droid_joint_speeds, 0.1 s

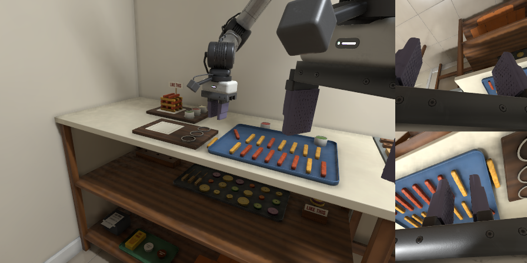R joints 11 44 -52 112 35 -82 29, 318 -234 151, 0 0 -100, 41 -91 0, 24. L joints 29 36 -44 104 46 -100 44, 461 229 265, 0 0 -100, 0 -100 0, 94. Torso joints 671. Base. Camera 680 353 346, -42 -84 -35, -90 44 4

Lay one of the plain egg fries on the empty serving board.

[-0.37, 0.17, -0.22, 0.15, -0.35, 0.32, 0.01, 0.75, 0.00, 0.00, 0.00, 0.00, 0.00, 0.00, 0.00, 0.00, 0.001, 0.000, 0.000, 0.00]
